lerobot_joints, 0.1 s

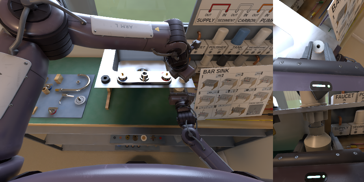R joints -14 30 -25 111 32 -5 19, 553 -226 144, 100 0 1, 0 -100 0, 57. L joints 110 -6 -108 79 -46 7 123, 515 -224 241, 27 -46 -85, -86 -51 0, 30. Torso joints 764. Base. Head 0 53. Camera 130 -2 647, 60 0 -80, 0 -100 0
{"right_j1.pos": -14.3, "right_j2.pos": 29.8, "right_j3.pos": -25.0, "right_j4.pos": 111.1, "right_j5.pos": 32.0, "right_j6.pos": -5.0, "right_j7.pos": 19.4, "right_grip.pos": 52, "left_j1.pos": 110.2, "left_j2.pos": -5.8, "left_j3.pos": -107.6, "left_j4.pos": 78.7, "left_j5.pos": -45.6, "left_j6.pos": 7.4, "left_j7.pos": 122.9, "left_grip.pos": 28, "t1.pos": 764.4, "forward.pos": 0.0, "left.pos": 0.0, "turn_left.pos": 0.0, "pan.pos": 0.0, "tilt.pos": 53.0}

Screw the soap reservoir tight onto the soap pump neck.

{"right_j1.pos": -18.0, "right_j2.pos": 31.5, "right_j3.pos": -24.1, "right_j4.pos": 113.7, "right_j5.pos": 32.9, "right_j6.pos": -4.1, "right_j7.pos": 19.7, "right_grip.pos": 52, "left_j1.pos": 110.1, "left_j2.pos": -5.9, "left_j3.pos": -107.5, "left_j4.pos": 78.7, "left_j5.pos": -45.6, "left_j6.pos": 7.7, "left_j7.pos": 122.9, "left_grip.pos": 0, "t1.pos": 764.3, "forward.pos": 0.0, "left.pos": 0.0, "turn_left.pos": 0.0, "pan.pos": 0.1, "tilt.pos": 52.9}
